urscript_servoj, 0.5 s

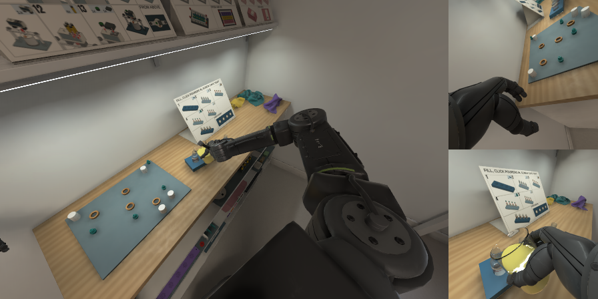R joints 83 55 -114 100 18 -50 150, 612 -271 959, 48 40 -78, 64 -77 0, 62, tips 13 4 104, 18 78 106, 4 79 105, -11 79 102, -24 75 92. L joints 42 54 -28 60 87 -69 -54, 573 448 961, 0 0 -100, -77 64 0, 50, tips 13 -8 105, 20 -71 105, 5 -71 105, -8 -34 56, -18 -33 50. Torso joints 810. Base. Head -35 44. Camera 122 -47 1484, 59 -42 -69, -57 -82 0
servoj([1.4430, 0.9561, -1.9833, 1.7447, 0.3108, -0.8667, 2.6103]) # right
rq_move(59) # right
set_thumb([0.013, 0.004, 0.104]) # right
set_index([0.018, 0.078, 0.106]) # right
set_middle([0.004, 0.079, 0.105]) # right
set_ring([-0.011, 0.079, 0.102]) # right
set_little([-0.024, 0.075, 0.092]) # right
servoj([0.7332, 0.9356, -0.4966, 1.0430, 1.5225, -1.1965, -0.9500]) # left
rq_move(95) # left
set_thumb([0.013, -0.008, 0.105]) # left
set_index([0.020, -0.071, 0.105]) # left
set_middle([0.005, -0.071, 0.105]) # left
set_ring([-0.008, -0.034, 0.056]) # left
set_little([-0.018, -0.033, 0.050]) # left
set_torso([0.810])
set_base([0.000, 0.000, 0.0000])
set_head([-0.6109, 0.7611])

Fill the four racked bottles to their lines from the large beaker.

servoj([1.4690, 0.9506, -2.0149, 1.7463, 0.3176, -0.8644, 2.6218]) # right
rq_move(106) # right
set_thumb([0.015, 0.045, 0.095]) # right
set_index([0.017, 0.056, 0.105]) # right
set_middle([0.003, 0.065, 0.104]) # right
set_ring([-0.010, 0.074, 0.102]) # right
set_little([-0.018, -0.033, 0.049]) # left
set_head([-0.6095, 0.7613])
